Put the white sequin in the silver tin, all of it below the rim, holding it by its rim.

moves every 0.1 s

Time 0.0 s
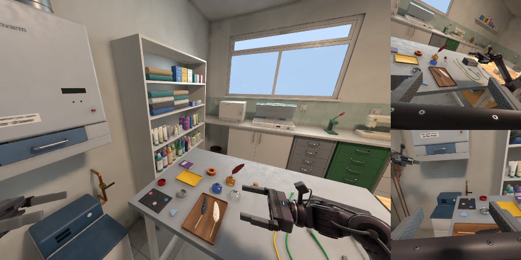C518 R540595336407507536536498593110e607623243 L409578317589507544544466417110e374588212

R501499499 L501499499
L504501504499499502500
L509505512497496505460
R501500499 L515509521495493508460
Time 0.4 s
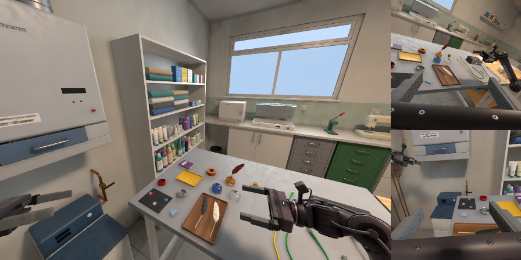C518 R540594336407507536536498593110e608623243 L411579320588511546547466418110e374587213

L521513529494492510460
L523517534494491512460e497492520
L522519534493490513460e500501528
L521520533493489513462
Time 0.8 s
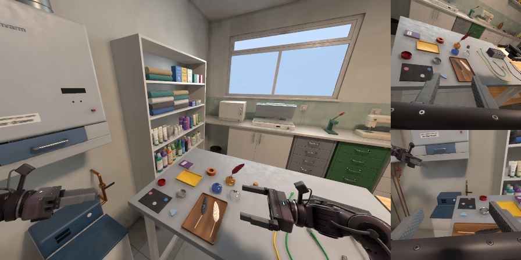C518 R540595336407507536536498593110e607623243 L421587336576533556565468431046e373585221

L521522533493490513500
L521523532492490513500
L521524531492490513500
L521526530493490513500
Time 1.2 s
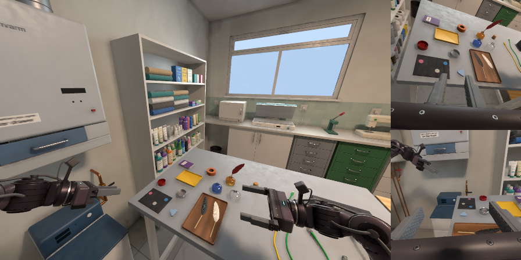C518 R540595336407507536536498593110e607623243 L430598350560553561579475444029e376589238

L520528530493490513500
L519529529493489513500
L518530528493490513500
L517532526492490513500
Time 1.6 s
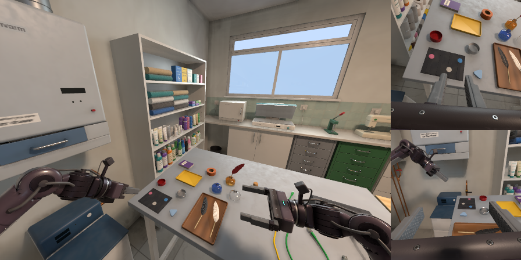C518 R540595336407507536536498593110e607623243 L438611363539569561590486459029e383590255

L516533525492490513500
L516535523493490513500
L515536522494491512500
L512535519496493508500
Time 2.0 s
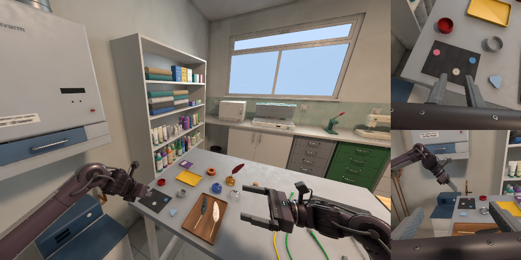C518 R540595336407507536536498593110e607623243 L444627374517580558596499473029e395590270

L510533515498497504500
L507528510
L504519506
L502510502
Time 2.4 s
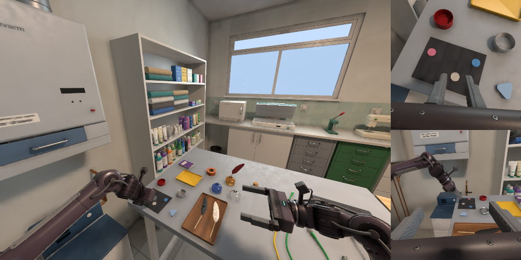C518 R540595335407507536536498593110e607623242 L447637378515581557597500474029e401593274

L501503500
hold
L499500499
hold
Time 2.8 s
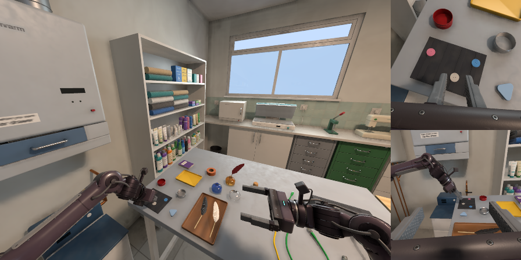C518 R540595336407507536536498593110e607623242 L447638379515581557597500474029e401593274

L500504502
L501509506
L502514508
L501517508500499499500
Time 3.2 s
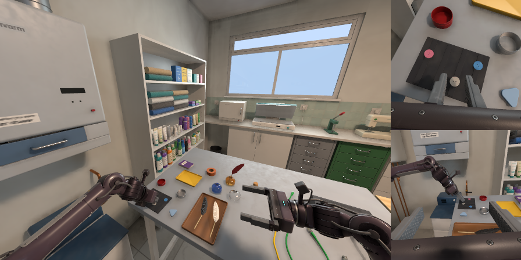C518 R540595336407507536536498593110e607623243 L448643382515581557597500474029e403594275

L501516505
L500513502501500500500
L500509500
L499505499
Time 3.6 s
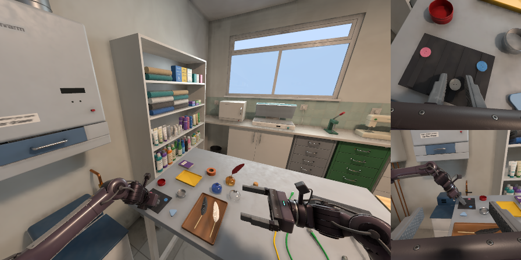C518 R540594335407507536536498593110e607623242 L448648383515581557597500475029e405596275

L499502499
hold
hold
L499500499500500500497
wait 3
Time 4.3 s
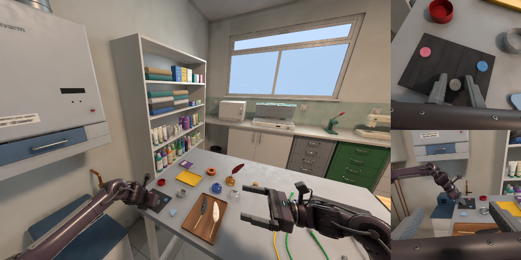C518 R540595336407507536536498593110e607623243 L448649383515581557597500475029e405596276

hold
L500500499500500500497
hold
L500500498500500500497
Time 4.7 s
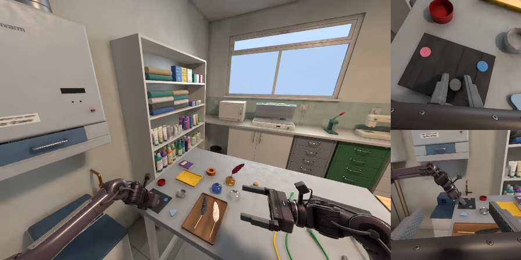C518 R540595336407507536536498593110e607623243 L448649383515581557597500475024e405596276

hold
L499500499500500500497
hold
hold
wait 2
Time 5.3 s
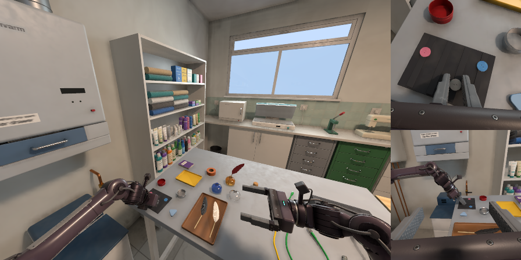C518 R540595336407507536536498593110e607623243 L448649383515581557597500475019e405596276

L500493499
L502485499
L509476502
L517472504501499500500
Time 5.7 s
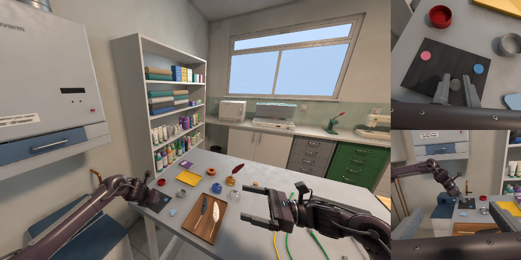C518 R540594336407507536536498593110e607623243 L450643384515581557597500475019e406594277

L528474507501498500500
L537479510501498499500
L542487512501498500500
L543493511501498500500
